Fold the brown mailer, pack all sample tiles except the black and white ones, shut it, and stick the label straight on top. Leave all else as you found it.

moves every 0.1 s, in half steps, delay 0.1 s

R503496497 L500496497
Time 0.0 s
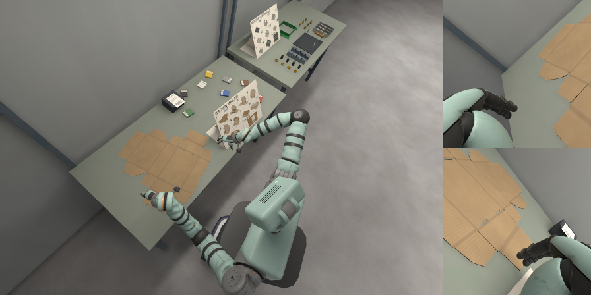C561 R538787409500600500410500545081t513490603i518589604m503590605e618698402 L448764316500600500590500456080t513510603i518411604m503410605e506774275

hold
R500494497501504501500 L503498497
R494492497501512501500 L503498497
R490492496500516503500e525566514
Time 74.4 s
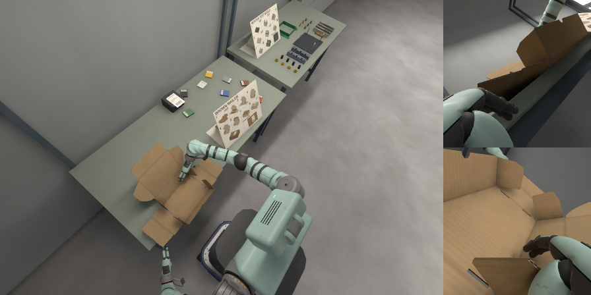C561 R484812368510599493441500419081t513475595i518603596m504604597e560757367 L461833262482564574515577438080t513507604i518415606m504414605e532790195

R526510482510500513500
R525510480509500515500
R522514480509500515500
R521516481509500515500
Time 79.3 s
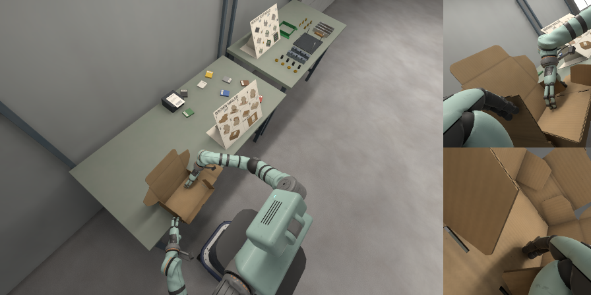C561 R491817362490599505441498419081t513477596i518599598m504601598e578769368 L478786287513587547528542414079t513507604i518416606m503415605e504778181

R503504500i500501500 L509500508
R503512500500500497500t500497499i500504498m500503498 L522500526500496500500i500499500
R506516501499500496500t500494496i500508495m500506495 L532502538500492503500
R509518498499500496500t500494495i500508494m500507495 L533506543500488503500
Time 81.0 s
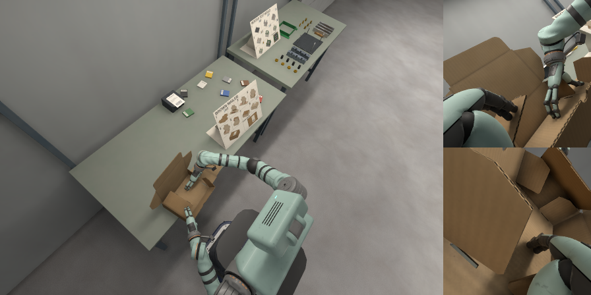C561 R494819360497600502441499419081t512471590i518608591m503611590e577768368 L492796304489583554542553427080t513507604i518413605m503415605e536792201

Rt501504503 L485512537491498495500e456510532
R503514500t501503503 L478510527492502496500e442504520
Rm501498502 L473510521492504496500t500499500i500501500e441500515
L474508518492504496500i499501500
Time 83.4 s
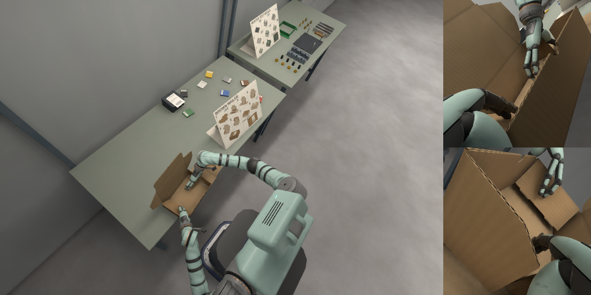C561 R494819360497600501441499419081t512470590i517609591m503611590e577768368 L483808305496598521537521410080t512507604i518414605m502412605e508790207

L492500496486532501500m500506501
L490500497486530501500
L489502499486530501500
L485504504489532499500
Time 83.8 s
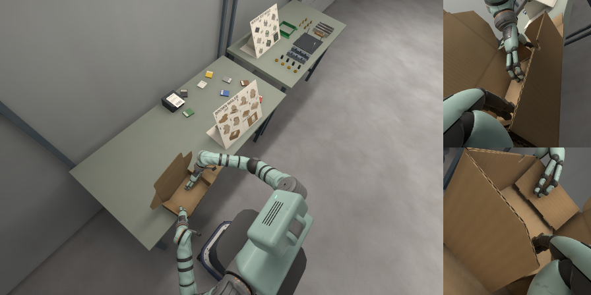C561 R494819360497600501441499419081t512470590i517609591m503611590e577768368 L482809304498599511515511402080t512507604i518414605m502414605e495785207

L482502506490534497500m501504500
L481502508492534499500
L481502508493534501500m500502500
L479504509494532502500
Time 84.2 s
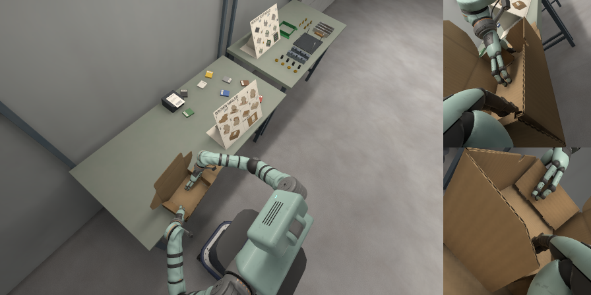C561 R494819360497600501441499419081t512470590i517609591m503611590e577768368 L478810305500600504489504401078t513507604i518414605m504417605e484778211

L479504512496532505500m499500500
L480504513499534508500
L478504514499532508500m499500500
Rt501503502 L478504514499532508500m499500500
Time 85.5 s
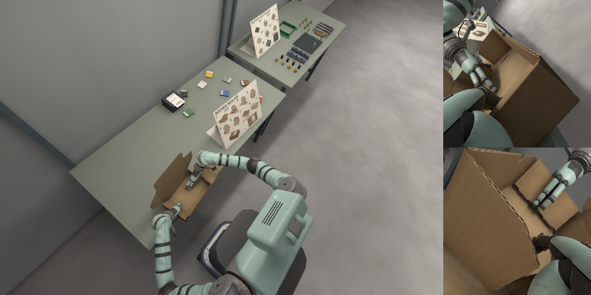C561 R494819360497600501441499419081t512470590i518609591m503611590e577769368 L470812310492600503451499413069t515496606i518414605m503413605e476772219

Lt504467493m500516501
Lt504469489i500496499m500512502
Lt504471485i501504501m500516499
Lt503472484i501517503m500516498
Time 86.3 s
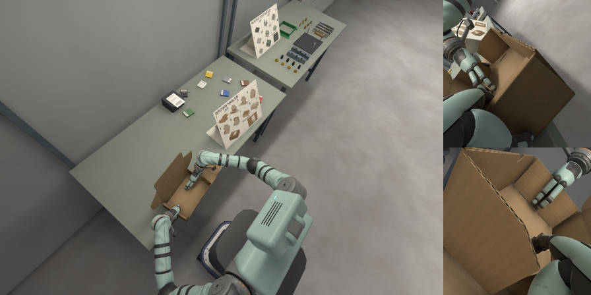C561 R494819360497600501441499419081t511470590i518608591m503610590e577768368 L470813309492600503451498413019t519464602i520431609m504432605e476772218

Li502517499m500515495
Lt502475482i499492499m499509500
Lt503475480i498491500m500510499
Lt503475480i498491500m500514493
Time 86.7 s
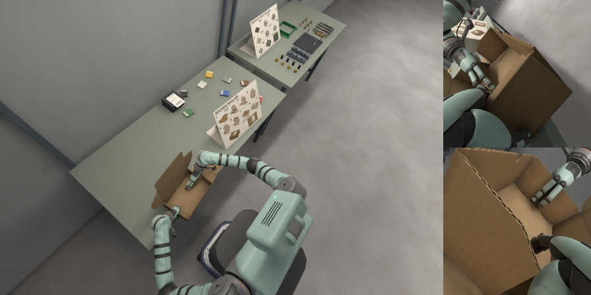C561 R494819360497600501441499419081t511469590i517608592m503610591e577768368 L470813308492600502451498413006t518459600i522439609m503442603e476772218

Lm501514492
Lt502476480
Lm501513494
hold
hold
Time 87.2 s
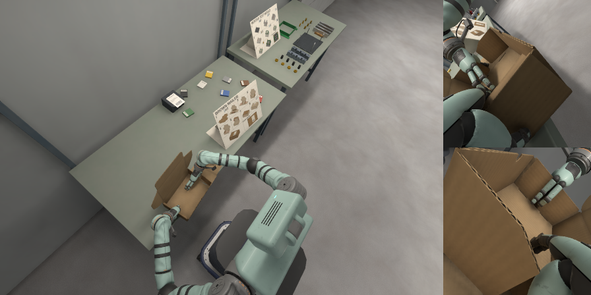C561 R494819360497600500441499419081t511469589i517608592m503610591e577768368 L470813309492600502451498413008t518460599i520434609m504443602e476772218

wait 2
Lt497493499i498492499m499508501
Lt497492498i498510499m499510498
Li499515499m500510498
Li500516499m500508498
Lt499488496m500507499
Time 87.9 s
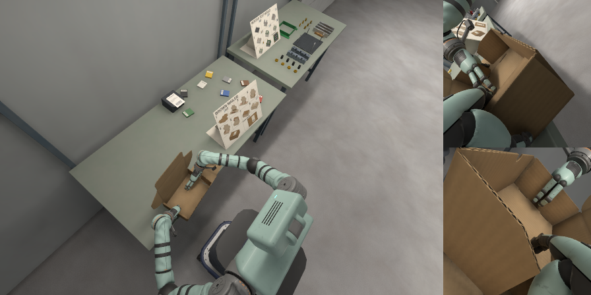C561 R494819360497600501441499419081t511469590i517608591m503611591e577768368 L470812309492600503451498413005t516464603i519446608m503446605e476772219

Lt499489496i500508498
Lt498489497i500510498m500506499
Li499513497m500506499
Lt498489497i498516495
Lm500506499
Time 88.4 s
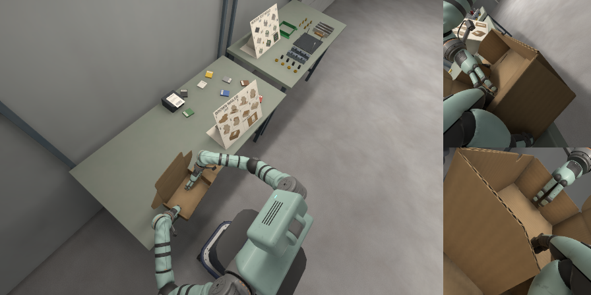C561 R494819360497600501441499419081t511469590i517608591m503611590e577768368 L471812310492600503451498413004t516465604i520449608m502448606e476772219

hold
hold
L497500500502498503500t499491497i498510497m500504499
L497502502505498504500t500497499i499503499m500501499
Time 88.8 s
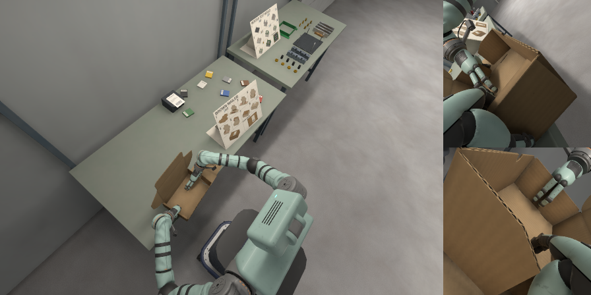C561 R494819360497600501441499419081t511469590i517608591m503611590e577768368 L471812310491600504452499412005t516466605i520449608m502448606e476773218

L497504502507498502500t500501500i500499500m500499500
L497504502507496502500t500501500i500498500m500498500
L496504505507496502500t500501500i500498500m500498500
L498504504507498502500t500502500i500497500m500497500e516514498
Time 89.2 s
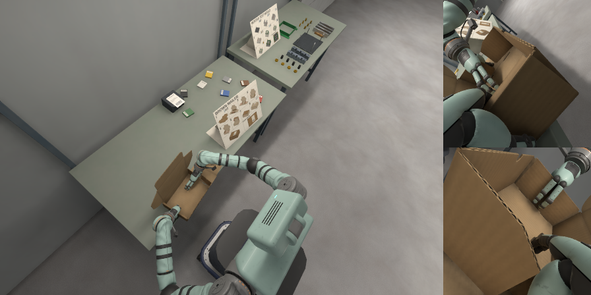C561 R494819360497600501441499419081t511469590i517608591m503611590e577768368 L470813310489599508454502411009t516469605i520447608m502446606e478774217

L498502504508498504500t499505499i500494499m500495499
L500502503505498504500t498512499i499491499m501491500
L500504503t497518498i498489498m501487499
L500508500t497518500i498487499m501485500
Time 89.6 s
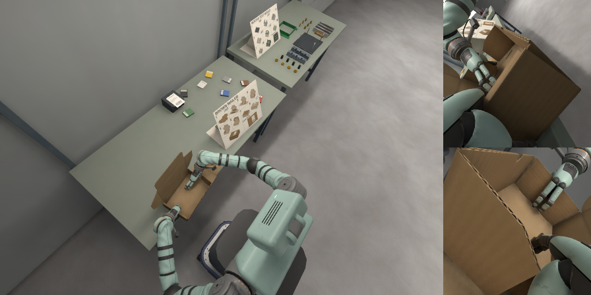C561 R494819360497600501441499419081t511469590i517608591m503611590e577768368 L469814311487598512455505411029t515480604i519439606m503437606e480777217

L500508500501500502500t498517500i499485499m501483499
L500510500t499512500i500488499
L499514498500500500500m500494500
L499518498i500497500m500501500
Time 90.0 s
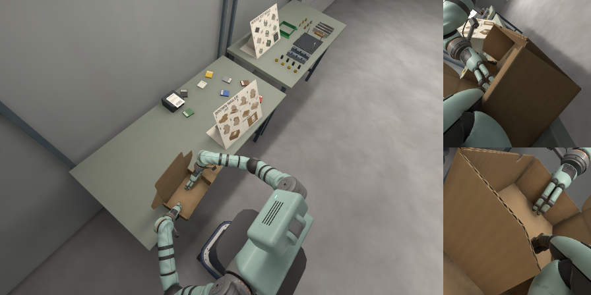C561 R494819360497600501441499419081t511469590i517608591m503611590e577768368 L470815312487598513455506411061t513496604i518424605m504421605e481777217

L499520498m500502500
R502514499 L498522497t500501500
hold
hold
R502512499 L498514497i500501500
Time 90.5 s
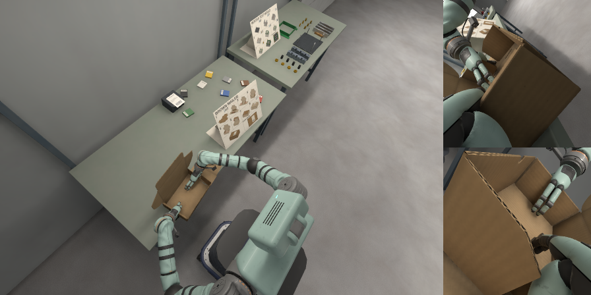C561 R494819360497600501441499419081t511470590i517608591m502611590e577768368 L470815312487598512455505411062t512497604i518423605m503423605e481777217

R502512499500502497500 L496508495
R508512494500506497500 L495506496501506502500t501501501
R517510489500512497500 L492506499501512502500
R520512487500514497500 L492506499501514502500
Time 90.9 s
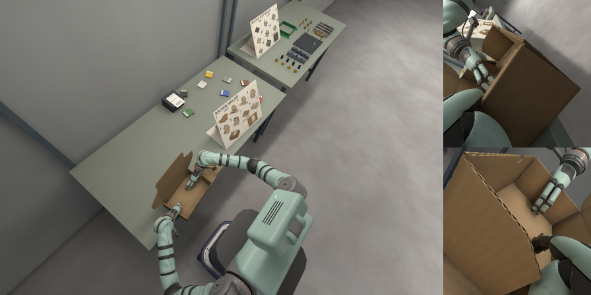C561 R495819360497600501439499421081t509470590i517608591m502611590e580770369 L469815312487598512453505412062t513498605i518424605m504423605e480776217

R520512487500514497500 L492506499500514500500t500499500
R522510486500514497500 L492506499500514500500
R520510487500514497500 L491506502500514500500
R514510492t504504503
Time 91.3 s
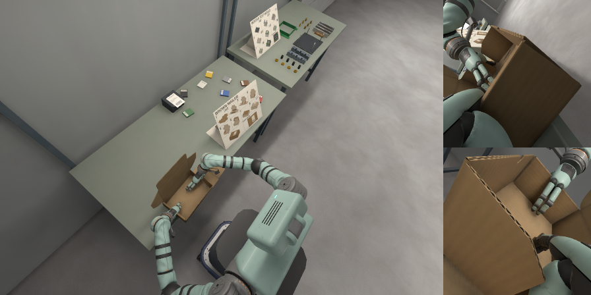C561 R498819357498600501430499428081t508470590i517609591m502612590e586772369 L468815312488598514443505418062t513498605i518424605m504423605e478774219

Rm501496502 L496506498t500500499
hold
hold
R501494502t504504504i501497502 L500508497
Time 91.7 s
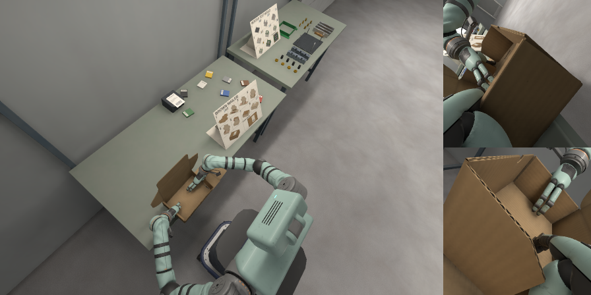C561 R499819356498600501429500430081t508471590i517609591m502612590e586772369 L468815312488598514442505419061t513498604i518424605m504423605e477774219

R498476504 L501510494499496498500
R494462505t503503503 L502512493499494498500i500499500
R494460505t501496498i500502499m500500501 L502512493500494500500
R497476502t501496497 Lt500500501
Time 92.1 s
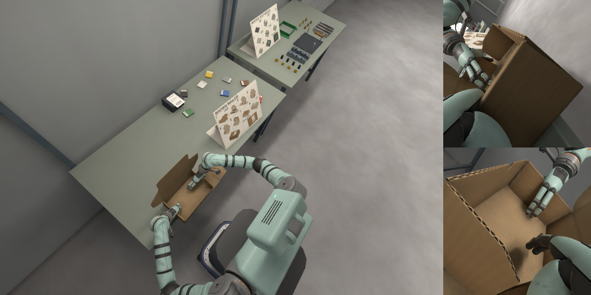C561 R498813358499600501429500430081t512474593i518607592m503609592e586769371 L468815312488598514445505417061t512498604i517424605m504423605e478775218

L501512494
hold
L500498500500500500500t501501500
hold
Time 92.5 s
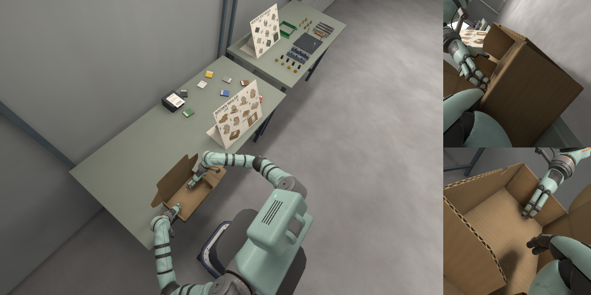C561 R498812358499600501429500430081t513470591i517609591m503609592e585768372 L468815312489598513445505416062t512498605i517423605m504423605e478775218

L500500497
hold
hold
hold
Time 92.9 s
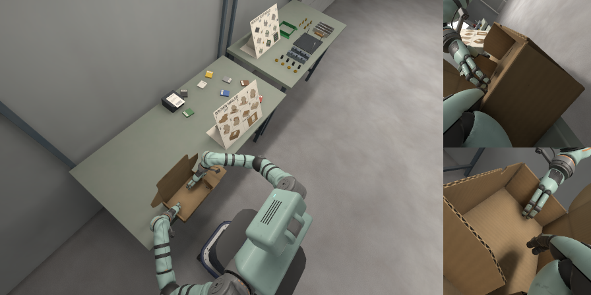C561 R498812358499600501429500430081t513470591i517609591m503609592e585768372 L468815312488598513445505416062t513498605i518423605m504423605e478775218

L502506496
R502496499 L501512494
L501512494
L501512494t501499500
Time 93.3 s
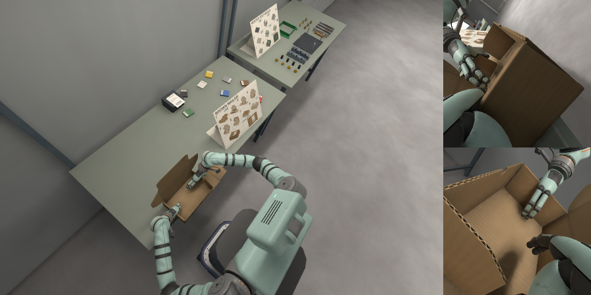C561 R498812358499600501429500430081t513470591i517609591m503609592e586768372 L468815312488598513446505416062t512498604i517423605m504423605e478775218

Li501501500
hold
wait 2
R505458506504492505500t500505505i500493505m500494505
R513418513505486509500t500510508i500488509m500488509 Lt502499500
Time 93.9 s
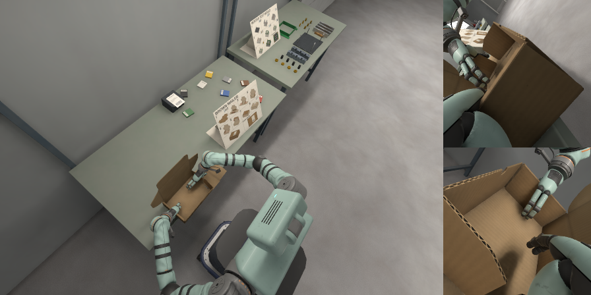C561 R498811358498600501430500429081t513470591i517608591m503609593e586767373 L468815312489598513446505416063t512498604i517423605m504423605e478775218

R536414517495494509500t500511508i500487509m500487509
R562426518484504505500t500508505i500487508m500487508 Li502502500
R581452523479512509500t500505502i500487506m500487505 Lt503499501i502502501
R589480530477520513500t500504502i500487504m500487503
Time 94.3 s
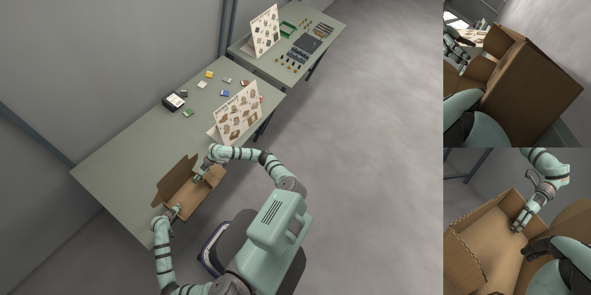C561 R508793362491600496431491428081t513481599i517593602m503594603e601762379 L468815312489598513446505416063t512498604i517423605m504423605e478775218

R590500531479524516500t500505503i500489502m500489501e619518474
R586512532482524519500t500507504m500494500e612526456
R581520529483524521500t500507503m500497500 Li502502500
R577526524486526521500t500511502
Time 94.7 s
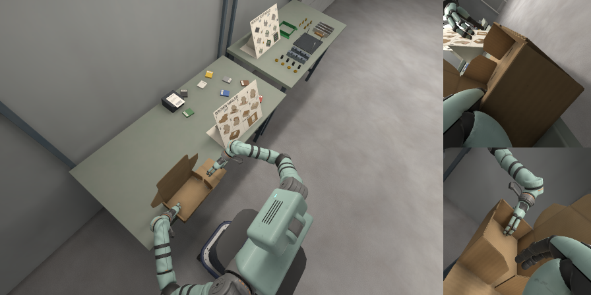C561 R527794369476596484422471444081t513488603i517580605m503582605e626766370 L468815312488598513446505416062t512498605i518423606m504423605e478775218

R567530514487526523500t500505501
R556536504488524524500t500503500 Lt503499500
R550540499491524525500t500502500i500499500m500499500
R545542496493524523500t500503500i501500500 Lt504499500
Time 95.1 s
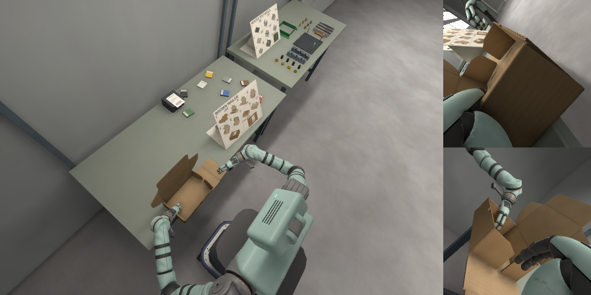C561 R541801372455587481421451463073t513495604i517580605m503581605e641774352 L468815312488598513446505416062t512498605i518423605m504423605e478775218

R542542492493526523500i500501500 Li501503500
R544544491493526523500i500501500
R544544491492524526500
R539546492492524526500 Lt504498500
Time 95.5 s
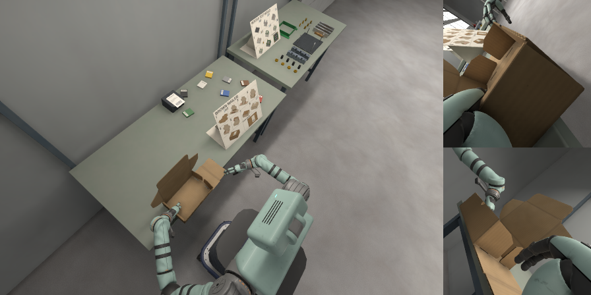C561 R550811371436576487426435482070t513498604i518581605m503580605e644781330 L468815312488598513446505416063t512498604i518423605m504423605e478775218

R532558493493520521500 Li501503501
R524572494495516516500
R505582504497510510500
R484580512
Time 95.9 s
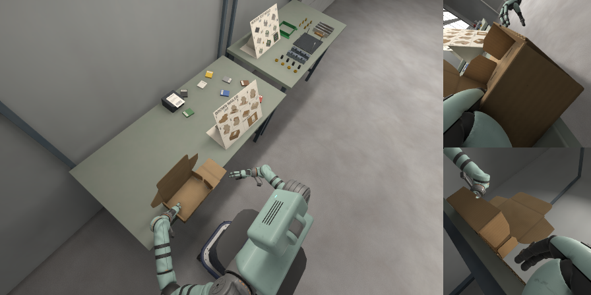C561 R556825370423564494436423495070t513498604i518581605m503580605e636787321 L468815312489598514446505416062t513498604i518423605m504423605e478775218

R461546528
R448510538
R466496524
R491494507
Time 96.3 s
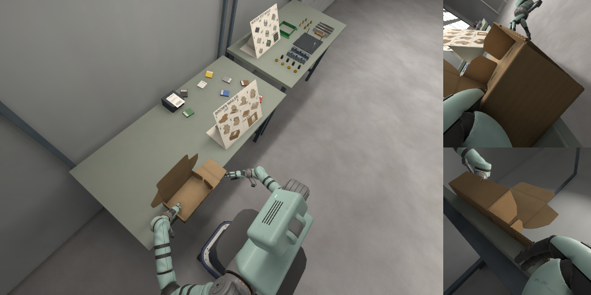C561 R548834376423563494437423495070t513498604i518581605m503580605e627790328 L468815312489598514446505416062t513498604i518423606m504423605e478775218

Rm500501500 Lt503498501
hold
R499490498
R496458505502500493500
